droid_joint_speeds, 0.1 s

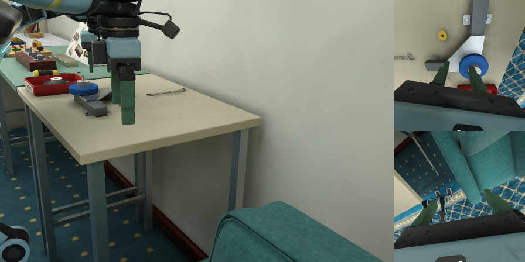R joints 21 117 21 118 118 -86 35, 393 -391 186, 0 0 -100, 0 -100 0, 110. L joints 142 57 -99 124 -77 97 156, 415 267 125, -1 10 -100, -100 -1 1, 46. Torso joints 365. Base. Camera 304 -1033 380, 31 88 -35, 95 -32 3

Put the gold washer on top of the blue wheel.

[0.01, -0.01, 0.00, 0.01, 0.00, -0.01, 0.00, 0.00, -0.25, -0.44, 0.07, -0.66, -0.08, -0.26, -0.20, 0.58, 0.000, 0.000, 0.000, 0.00]
